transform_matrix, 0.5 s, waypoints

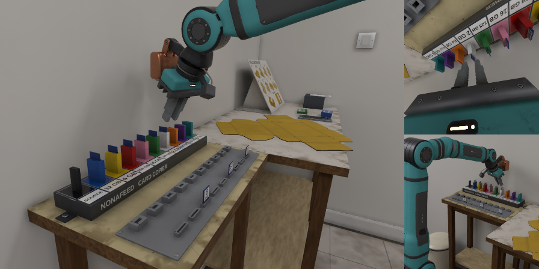R 749 -41 121, 47 -14 -87, 29 96 1, 16. Camera 415 482 258, 41 -87 -29, -90 -44 4
matrix: -0.831 0.290 0.475 0.749 0.255 0.957 -0.137 -0.041 -0.494 0.007 -0.869 0.121; gripper: 0.016

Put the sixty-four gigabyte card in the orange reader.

matrix: -0.508 0.812 0.289 0.646 0.706 0.584 -0.401 -0.029 -0.494 0.000 -0.869 0.126
